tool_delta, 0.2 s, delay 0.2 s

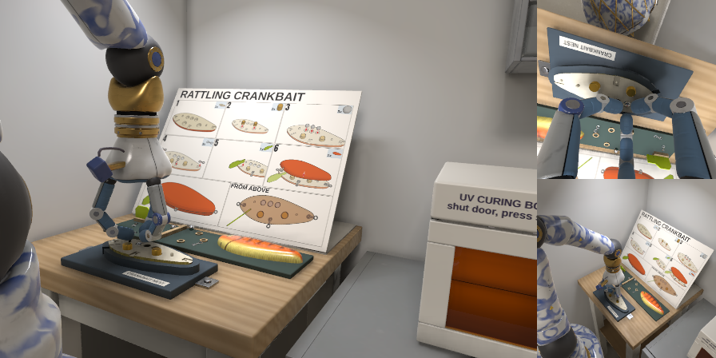R -180 194 552, 0 100 0, -75 0 66, 14, tips 0 -14 132, 13 8 132, -13 7 133. Camera 229, 1 18 98, 100 -4 0

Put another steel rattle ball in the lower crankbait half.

R429529492500501455501t500499500i500500500
